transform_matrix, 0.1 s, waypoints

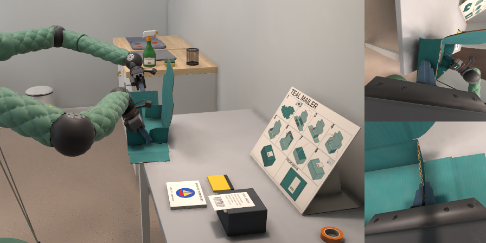R 747 -130 28, 51 1 -86, -2 -100 -2, 3. L 781 212 103, 13 -77 -63, -17 -64 75, 0. Base. Camera 534 -1684 700, 21 91 -36, 98 -22 0
right matrix: 0.861 -0.016 0.509 0.747 -0.022 -1.000 0.005 -0.130 0.508 -0.015 -0.861 0.028; gripper: 0.003
left matrix: 0.978 -0.170 0.125 0.781 -0.012 -0.639 -0.769 0.212 0.210 0.750 -0.627 0.103; gripper: 0.000
base: 0.000 0.000 0.000

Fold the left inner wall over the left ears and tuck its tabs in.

right matrix: 0.867 -0.016 0.498 0.747 -0.013 -1.000 -0.009 -0.130 0.498 0.001 -0.867 0.026; gripper: 0.000
left matrix: 0.977 -0.169 0.129 0.780 -0.007 -0.633 -0.774 0.212 0.212 0.755 -0.620 0.103
